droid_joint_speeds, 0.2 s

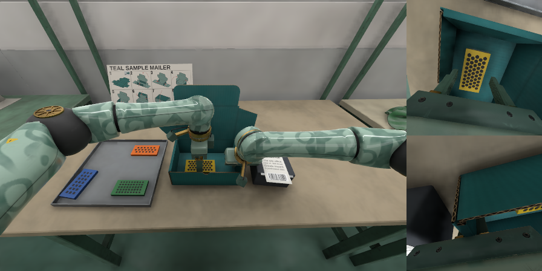R joints 97 33 -103 107 81 -85 107, 554 -127 823, 41 0 -91, 1 100 0, 9. L joints 100 10 -96 78 120 -100 9, 542 12 861, 1 0 -100, 100 -1 1, 72. Torso joints 239. Base. Head 0 41. Camera 194 0 1282, 76 0 -65, 0 -100 0

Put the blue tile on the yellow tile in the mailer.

[0.00, -0.01, 0.00, -0.02, 0.00, 0.01, -0.01, 1.00, 0.35, 0.14, 0.09, 0.13, 0.44, -0.30, 0.11, 0.33, 0.000, 0.000, 0.000, 0.00, 0.00, 0.00]
